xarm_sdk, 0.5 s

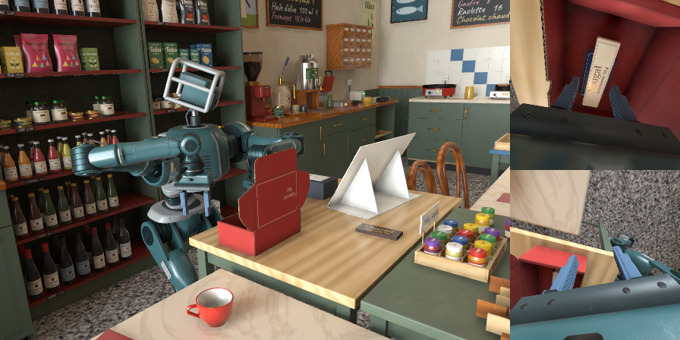R 361 -303 135, 1 0 -100, -88 -47 -1, 60. L 436 -101 72, 1 -8 -100, 100 -1 1, 52. Base. Camera 1252 -1034 544, -64 73 -24, 75 65 -4
right.set_servo_cartesian([360.9, -303.1, 135.2, -179.6, 0.0, -61.8])
right.set_gripper_position(465)
left.set_servo_cartesian([436.5, -100.7, 71.7, 179.5, 4.5, 89.1])
left.set_gripper_position(405)
base.move(0.0, 0.0, 0.0)

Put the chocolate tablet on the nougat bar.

right.set_servo_cartesian([360.8, -303.1, 135.3, -179.6, 0.0, -61.8])
left.set_servo_cartesian([387.3, -53.7, 136.0, 179.6, 5.4, 90.6])
base.move(-0.2, 0.0, 0.0)
